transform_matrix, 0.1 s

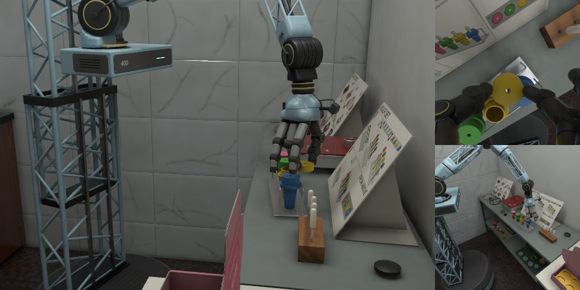R 773 -72 149, 11 -7 -99, -32 -95 3, 43, tips 0 -33 176, 30 94 176, 0 33 178, -30 95 176. Camera 1111 -1269 527, -43 86 -27, 89 45 0
matrix: 0.943 -0.316 0.106 0.773 -0.310 -0.948 -0.066 -0.072 0.121 0.029 -0.992 0.149; gripper: 0.043; thumb: 0.000 -0.033 0.176; index: 0.030 0.094 0.176; middle: 0.000 0.033 0.178; ring: -0.030 0.095 0.176

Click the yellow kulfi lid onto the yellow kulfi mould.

matrix: 0.943 -0.315 0.105 0.762 -0.310 -0.949 -0.065 -0.063 0.120 0.029 -0.992 0.149; gripper: 0.028; thumb: 0.000 -0.027 0.174; middle: 0.000 0.024 0.176
